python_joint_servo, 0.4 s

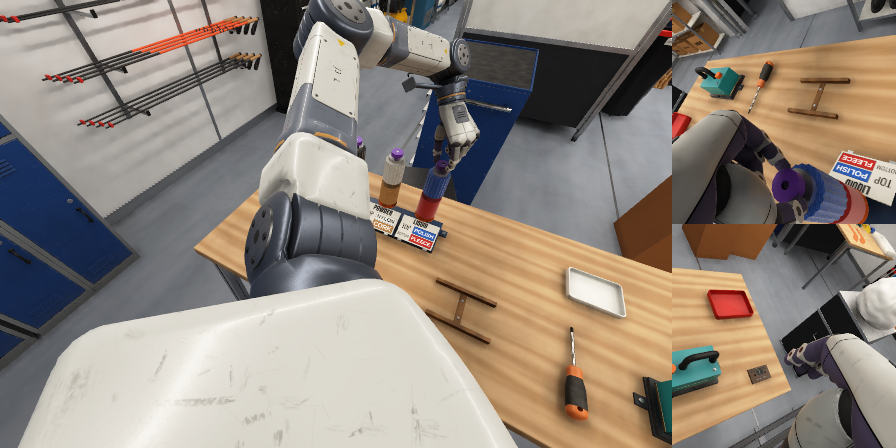R joints 99 32 -66 92 -113 98 -127, 610 -134 456, 0 0 -100, 100 0 0, 96, tips 15 -12 123, 21 106 124, 4 106 125, -13 107 122, -28 104 102. L joints -34 110 7 67 -26 82 69, 433 564 239, 0 1 -100, -14 99 1, 13, tips 16 -27 124, 15 -67 125, 7 -43 64, -10 -41 57, -21 -40 52. Torso joints 821. Base. Head 79 49. Camera 64 76 649, 13 64 -76, 98 -20 0
right.servo_j([1.730, 0.564, -1.157, 1.598, -1.978, 1.709, -2.221])
right.gripper.move(0.096)
right.move_thumb(0.015, -0.012, 0.123)
right.move_index(0.021, 0.106, 0.124)
right.move_middle(0.004, 0.106, 0.125)
right.move_ring(-0.013, 0.107, 0.122)
right.move_little(-0.028, 0.104, 0.102)
left.servo_j([-0.600, 1.915, 0.125, 1.166, -0.460, 1.437, 1.202])
left.gripper.move(0.013)
left.move_thumb(0.016, -0.027, 0.124)
left.move_index(0.015, -0.067, 0.125)
left.move_middle(0.007, -0.043, 0.064)
left.move_ring(-0.010, -0.041, 0.057)
left.move_little(-0.021, -0.040, 0.052)
torso.move(0.821)
base.move(0.000, 0.000, 0.000)
head.move(1.374, 0.862)

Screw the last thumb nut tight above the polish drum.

right.servo_j([1.730, 0.564, -1.156, 1.600, -1.977, 1.710, -2.221])
left.servo_j([-0.955, 2.140, 0.300, 0.975, -0.551, 1.776, 0.484])
left.gripper.move(0.000)
left.move_thumb(0.015, -0.041, 0.120)
left.move_index(0.018, -0.050, 0.120)
left.move_middle(0.007, -0.045, 0.063)
left.move_ring(-0.010, -0.043, 0.056)
head.move(1.371, 0.862)
